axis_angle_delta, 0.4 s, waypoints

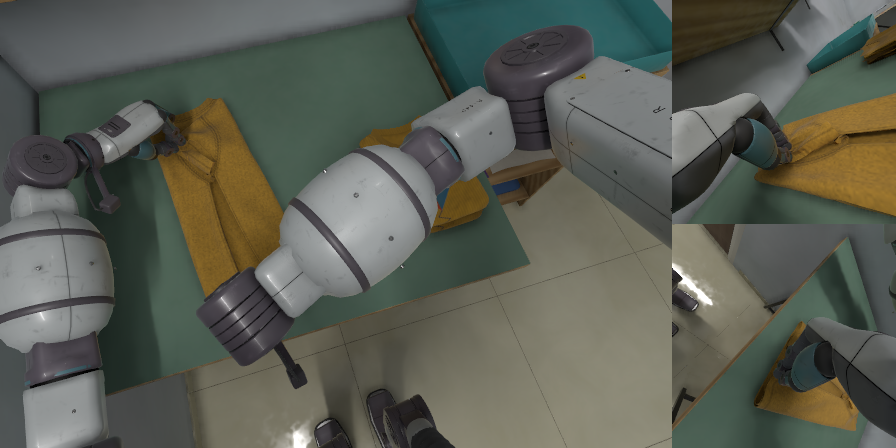R 384 69 33, 31 -55 -77, 17 83 -53, 0, tips 17 52 153, 31 55 152, 5 61 154. L 751 140 47, 25 -32 -92, -51 76 -40, 0, tips 21 -48 154, 27 -65 156, 6 -59 154. Base. Camera 212 43 721, 34 -17 -93, -42 -91 2

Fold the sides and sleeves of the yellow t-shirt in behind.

right position: 0.0 0.2 0.1; thumb: 0.6 2.3 -0.9; index: -0.2 -0.9 -0.4; middle: 0.1 -0.7 -0.4
left position: 0.0 0.0 0.0; thumb: 0.3 -2.9 -1.2; index: 0.1 2.2 -0.9; middle: 0.0 0.7 -0.5
base: 0.0 0.0 0.0
